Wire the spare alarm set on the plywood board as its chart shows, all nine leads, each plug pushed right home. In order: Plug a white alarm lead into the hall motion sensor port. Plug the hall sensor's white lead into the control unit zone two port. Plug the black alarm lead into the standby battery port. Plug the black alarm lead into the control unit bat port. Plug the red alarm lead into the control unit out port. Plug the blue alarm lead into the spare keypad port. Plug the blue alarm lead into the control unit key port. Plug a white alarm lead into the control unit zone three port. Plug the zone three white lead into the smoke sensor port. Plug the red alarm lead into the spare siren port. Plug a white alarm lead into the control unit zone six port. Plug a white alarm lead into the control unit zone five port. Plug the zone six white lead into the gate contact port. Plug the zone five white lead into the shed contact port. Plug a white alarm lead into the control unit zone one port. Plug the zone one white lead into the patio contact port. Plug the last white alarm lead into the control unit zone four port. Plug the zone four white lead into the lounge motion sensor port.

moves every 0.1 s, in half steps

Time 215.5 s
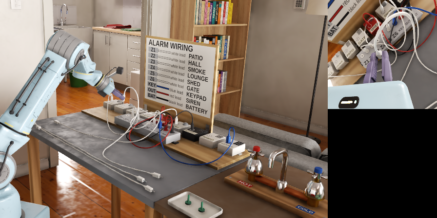C516 R466599635577560522522509403011e427538546

R576504534486492470500e513532539
R550502529490494479500
R524502518495498490500
R506502509
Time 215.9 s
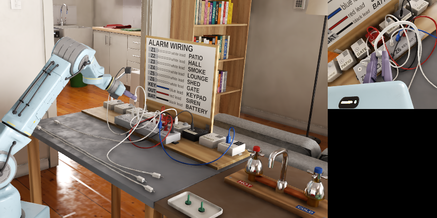C516 R475600640583551521525499403011e429543553

R499498502501500498500
R499500502
hold
R505502503
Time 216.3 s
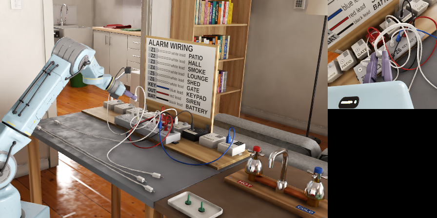C516 R475600640584550522525500403011e429543553

R528508515
R551522528
R543544525
R524560515
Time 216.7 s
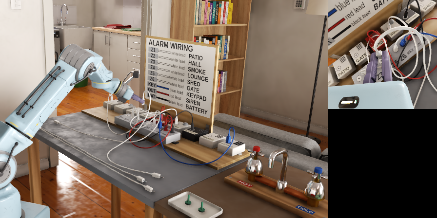C516 R484606645584550521525500403011e433549558

R508566505e520532517
R504562500e519528512
R504552498
R509542496
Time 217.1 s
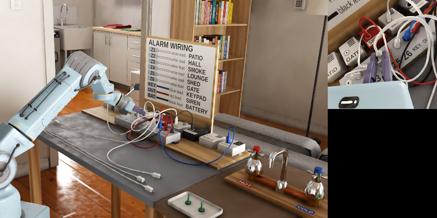C516 R485619645584550522525500403011e436555561

R519522493
R526508486
R525502476
R520500465
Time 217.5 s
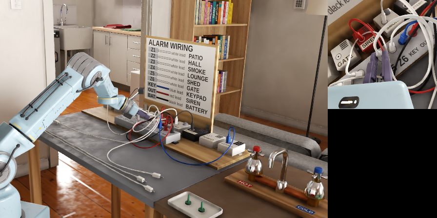C516 R490621641584550522525500403011e439556559

R513500461
R506500464e511484471
R503500476
R504500493
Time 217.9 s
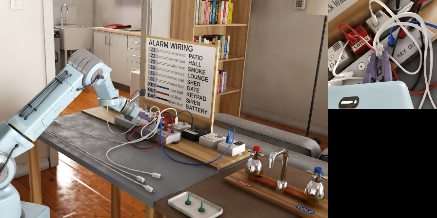C516 R491621635584550522525500403011e441553554

R499500521
R496500536
R495500537
R496500528
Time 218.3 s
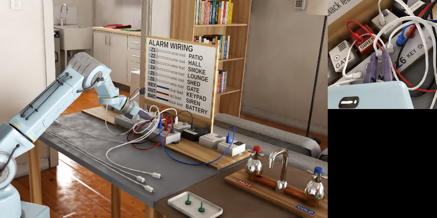C516 R490621641584551521525500403011e439556558

R498500515
R500504504
R500506500
R499510502
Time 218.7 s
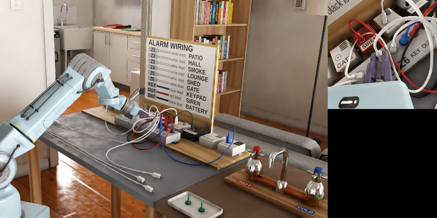C516 R490622643584550522525500403011e439557560

R500512500
R500516500
R502520501
R502516501
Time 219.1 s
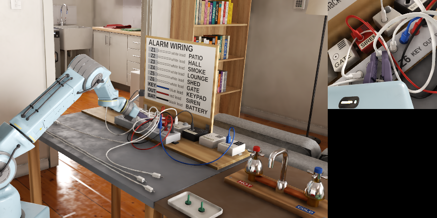C516 R490624642584550522525500403011e439558561

hold
hold
hold
R502516501
R503526502
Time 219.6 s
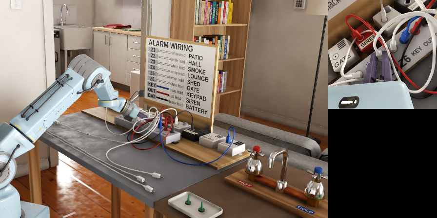C516 R490624642584549522525500403011e439558561

R503532502
R503534502
R503532502
R503530502
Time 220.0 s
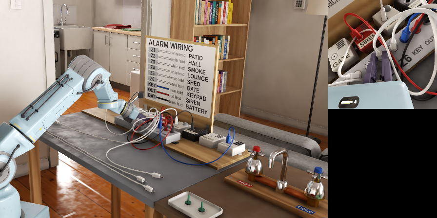C516 R490625642585548522525501403011e439559562

R503520502e513510499
R503510502
R502502501
R502498501
